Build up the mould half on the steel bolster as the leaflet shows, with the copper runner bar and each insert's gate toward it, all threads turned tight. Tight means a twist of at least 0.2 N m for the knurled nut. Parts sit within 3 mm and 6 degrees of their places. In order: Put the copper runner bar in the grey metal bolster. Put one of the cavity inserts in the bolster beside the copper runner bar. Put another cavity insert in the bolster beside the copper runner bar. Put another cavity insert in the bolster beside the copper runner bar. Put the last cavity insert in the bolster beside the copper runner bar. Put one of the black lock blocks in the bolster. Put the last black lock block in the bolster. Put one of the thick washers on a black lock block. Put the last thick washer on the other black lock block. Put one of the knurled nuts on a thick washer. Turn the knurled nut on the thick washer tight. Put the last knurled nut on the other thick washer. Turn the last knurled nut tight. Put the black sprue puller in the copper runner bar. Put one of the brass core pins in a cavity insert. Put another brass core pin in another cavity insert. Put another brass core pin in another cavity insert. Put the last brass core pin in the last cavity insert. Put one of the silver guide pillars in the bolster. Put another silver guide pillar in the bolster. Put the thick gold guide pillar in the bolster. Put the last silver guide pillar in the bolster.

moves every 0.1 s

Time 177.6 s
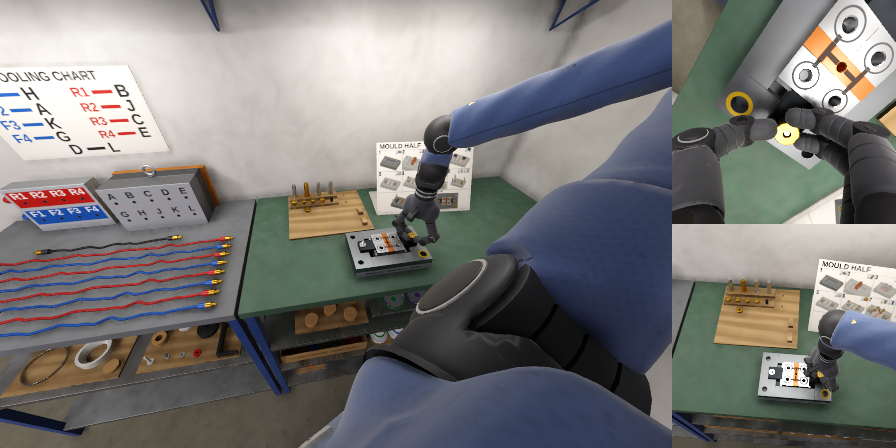C541 R567637390500600501433500574011t500482657i515510657m485521660e644492339 E456540

R503497503500534500500
R503498503500534500500
R504498502500534500500t500516491i500495496m500480491
R504498502500534500500
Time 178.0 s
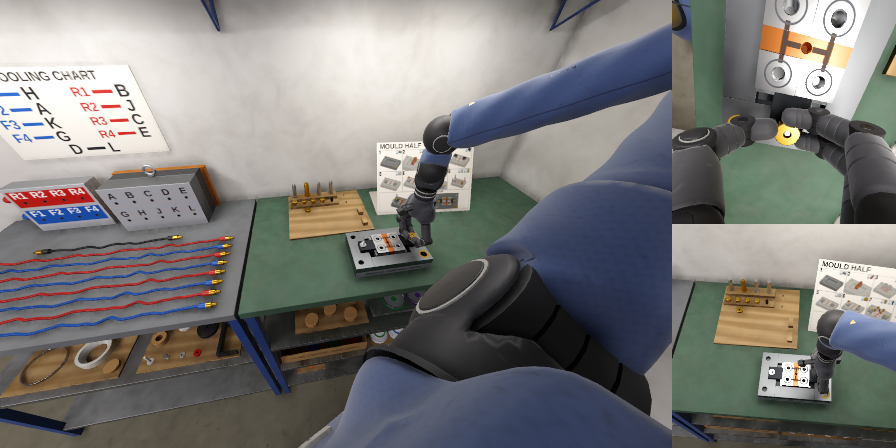C541 R567637390501600501475499597009t500483657i515506656m485522661e645494339 E456540

R505497502499534500500
R506497502499527500500
R506497501500514501500
R506497501500505501500
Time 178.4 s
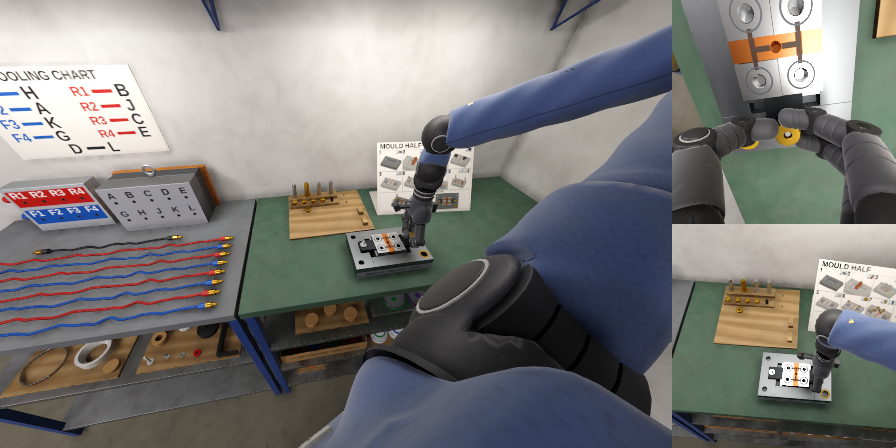C541 R567637390501600501504499600008t500483657i515503655m485523662e645495339 E456540

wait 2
R507497501t500508496i500501500m500489496
Rt500500499i500501500m500499500
Rt500498500i500502500m500501500
Rt500497500i500504500m500502500
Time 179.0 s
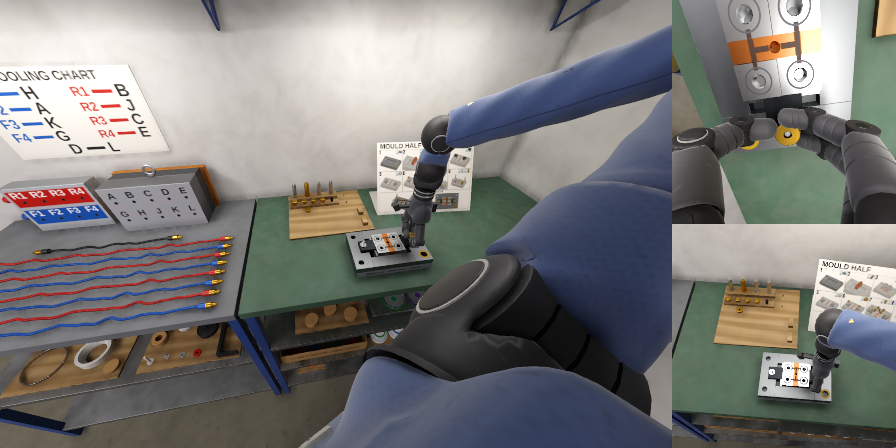C541 R567637390501600501504499600010t500481657i515503655m485524662e645496340 E456540

Rt500497500i500505500m500503500
Rt500493500i500514501m500507499
Rt500491501i500518503m500507498
Rt500494501i500523504m500503498
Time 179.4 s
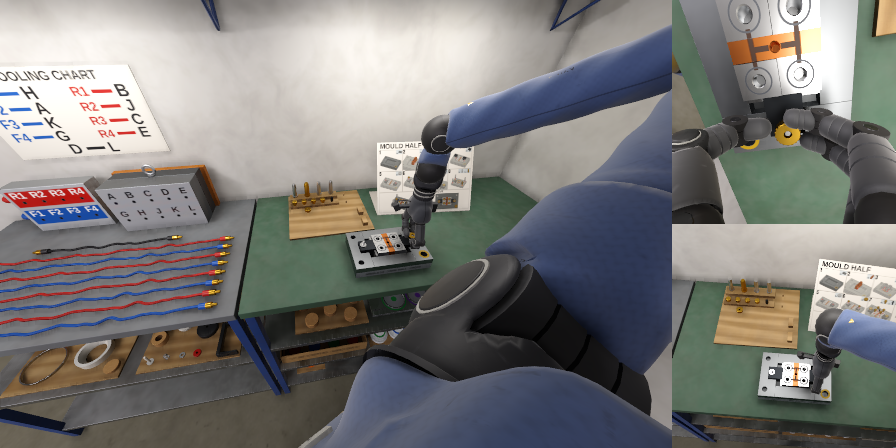C541 R567637390501600501505499600025t500473658i515511654m485531661e645496340 E456540

Ri500528506m500498499
Ri500526505m500495499
Ri500523505m500496500
Ri500500501
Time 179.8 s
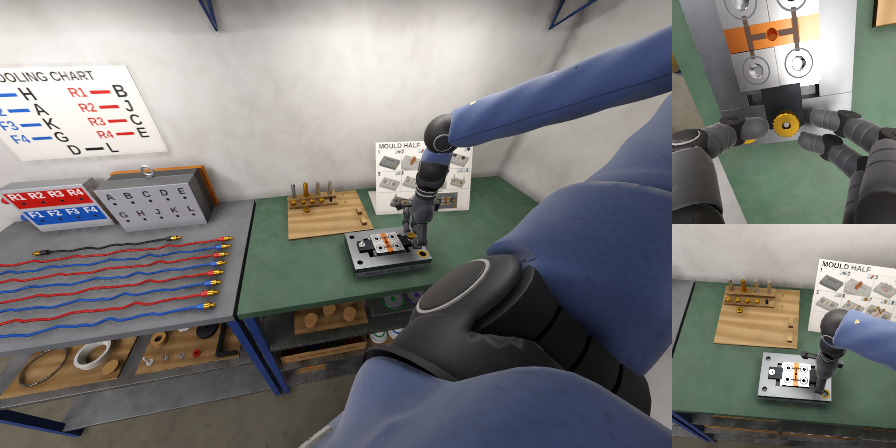C541 R568637390501600500505500600038t500472658i515539660m485527660e645495338 E456540

Ri500490500
Ri500488499
Ri500492499
hold
